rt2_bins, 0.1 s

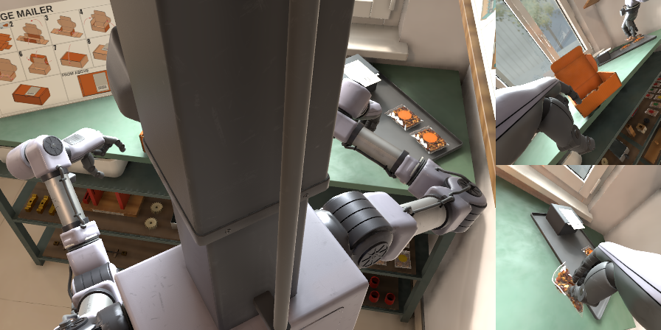R 424 -551 909, -2 0 -100, 46 -89 -1, 5, tips 15 34 124, 21 53 126, 5 54 125, -11 48 121, -29 50 110. L 625 56 923, 10 -36 -93, -43 82 -37, 45, tips 15 -5 125, 24 -87 126, 5 -43 74, -11 -40 66, -27 -37 60. Base. Camera -282 128 1866, 58 -30 -76, -47 -88 -2

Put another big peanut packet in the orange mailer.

0 134 140 129 129 125 142 247 128 128 128 128 128 128 128 128 128 128 128 128 128 128 128 128 128 128 128 128 128 135 128 128 128 128 128 128 128 128 128 128 128 128 128 128 128 128 128 128
